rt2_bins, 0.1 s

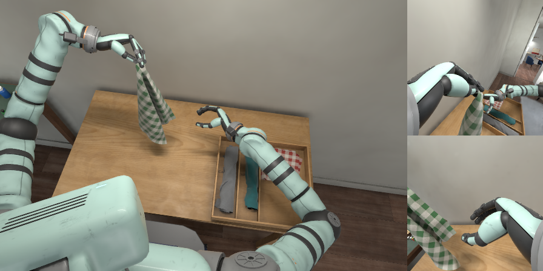R 507 -80 239, -4 94 -33, 100 4 0, 33, tips 13 17 105, 18 62 105, 3 63 105. L 503 80 467, -49 -70 -52, -76 63 -14, 0, tips 10 -45 102, 18 -41 105, 1 -43 106. Base. Camera 49 -130 985, 47 3 -88, 14 -99 3

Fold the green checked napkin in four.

0 128 128 127 129 129 129 151 128 128 128 128 128 128 128 128 128 128 128 128 128 128 122 255 128 128 128 128 128 128 128 128 128 128 128 128
